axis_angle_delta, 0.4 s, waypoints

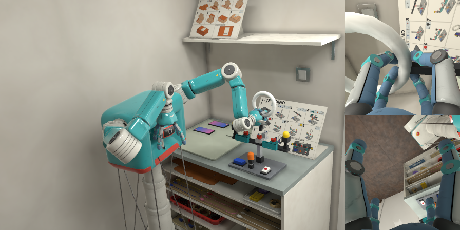R 285 -210 387, 0 0 -100, 0 100 0, 126, tips 0 -73 123, 72 0 123, 0 72 123, -72 0 123. L 465 441 279, 18 98 -9, 64 -19 -74, 24, tips 0 23 122, 14 0 122, 0 -15 122, -23 0 122. Base. Camera 1040 -1264 961, -53 78 -34, 84 53 -11

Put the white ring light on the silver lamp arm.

right position: 0.0 0.0 0.0
left position: 1.0 -1.5 0.6; rotation: 0.49 -0.82 -0.28 7.0; gripper: 0.9; thumb: 0.0 -3.0 -1.9; index: -3.8 0.2 -3.4; middle: -0.2 3.5 -2.9; ring: 4.0 0.2 -3.1
base: 0.0 0.0 0.0
